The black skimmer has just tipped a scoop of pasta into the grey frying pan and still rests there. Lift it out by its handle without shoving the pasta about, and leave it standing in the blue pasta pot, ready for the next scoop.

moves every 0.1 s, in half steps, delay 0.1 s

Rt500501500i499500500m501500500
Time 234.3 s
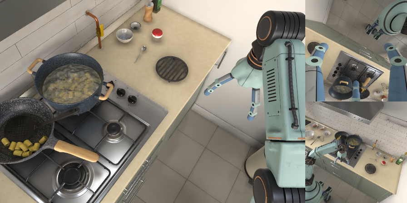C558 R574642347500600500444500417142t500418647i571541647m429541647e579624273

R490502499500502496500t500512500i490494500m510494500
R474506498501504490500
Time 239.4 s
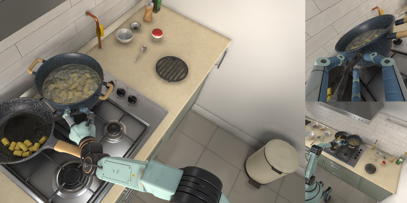C558 R442706359451521585554584510044t500470647i526515647m474515647e538643275

Rt500506500i496498500m504498500
Rt500506500i496497500m504497500
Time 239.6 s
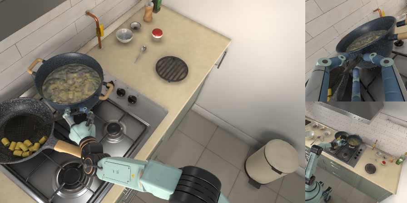C558 R442706359451519585553584512038t500474647i523514647m476514647e537643275

Rt500506500i496497500m504497500
Rt500506500i496497500m504497500
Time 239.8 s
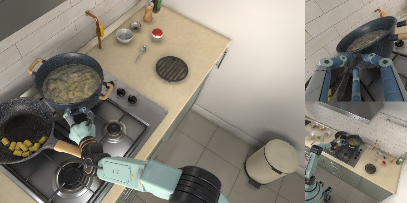C558 R442706359451519585553584512033t500477647i522513647m478513647e537643275

Rt500506500i496498500m504498500
Rt500506500i496498500m504498500
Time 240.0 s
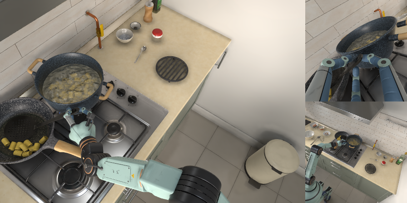C558 R442706359451519585553584512026t500481647i519511647m480511647e537643275

Rt500506500i496498500m505498500
Rt500506500i496498500m505498500
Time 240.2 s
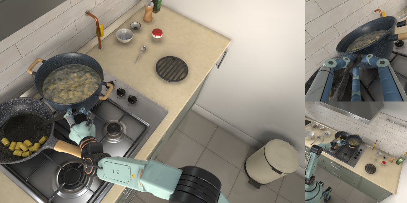C558 R442706359451519585553584512021t500484647i517510647m482510647e537643275

Rt500506500i495497500m505497500
Rt500502499i499499499m501499499
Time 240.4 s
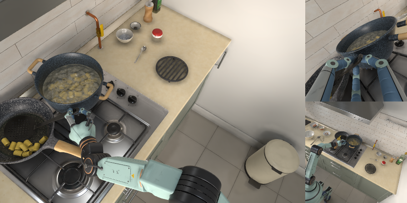C558 R442706359451519585553584512016t500487647i515509647m485509647e537643275

Rt500511493i487492492m512492492
Rt500521487i476485483m523485483
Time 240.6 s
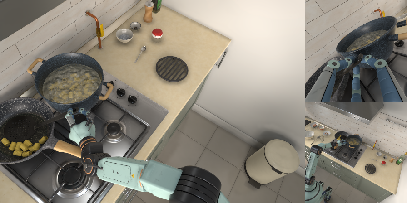C558 R442706359451519585553584512014t500488648i514509648m486509647e537643275

R500498500t500527482i470482476m529482476
R496486500i478482481m522483482
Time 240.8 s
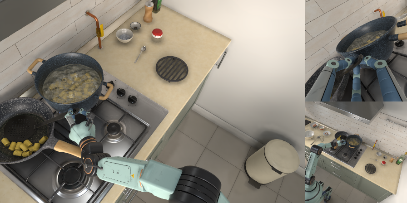C558 R442706359451519585553584512006t500489646i508508644m491508644e537643275

R488472500t500527482i481482483m519482484
R484460500i482482483m518481484
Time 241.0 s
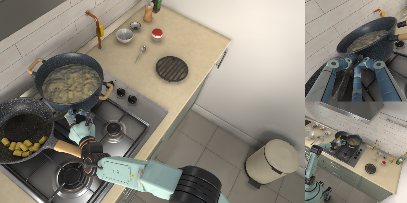C558 R441704359451519585553584512003t500490646i506507643m494508643e537643275

R482450501t500526483i482482483m517481484
R482446501
